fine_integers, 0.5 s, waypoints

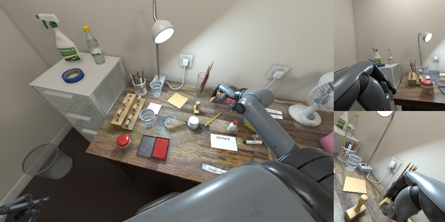R 470 -436 137, 36 12 -93, 93 -6 36, 7, tips 17 34 123, 24 57 125, 6 58 125, -14 42 56. L 295 317 135, 42 -64 -64, -84 -1 -55, 0, tips 24 -44 81, 23 -47 124, 6 -44 75, -13 -40 67. Base. Head -22 52. Camera 120 -28 636, 57 -23 -79, -38 -93 0
47015,-43639,13713,21136,20274,5212,708,1674,3395,12303,2441,5732,12481,560,5774,12454,-1350,4222,5639,29539,31708,13487,17515,-21560,12875,0,2363,-4357,8073,2350,-4734,12385,560,-4385,7534,-1312,-4039,6663,0,0,0,-3847,9064

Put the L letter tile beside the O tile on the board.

46960,-55852,13069,22453,18118,5700,0,1873,4597,12001,2346,4885,12185,560,5076,12155,-1337,4224,5632,29537,31696,13487,17522,-21563,12865,0,2379,-4377,7997,2324,-4728,12372,560,-4422,7546,-1310,-4040,6654,50,-22,0,-3845,9065
